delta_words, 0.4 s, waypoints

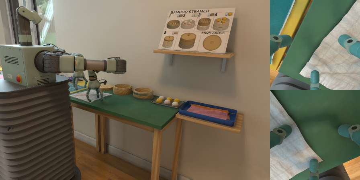R -280 463 1326, 11 99 3, -5 4 -100, 83, tips 0 -51 147, 44 26 147, -41 21 146. L -467 430 1521, -5 100 2, 88 4 47, 85, tips 0 51 147, 44 -25 147, -44 -25 146. Base. Camera 484, 1 28 96, 100 -3 0

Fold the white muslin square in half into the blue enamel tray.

R left 1 down 2 near 4 tipaway 0 open 9t500499500i501500500m491512500 L right 0 open 1t500500501i501500500m499499500
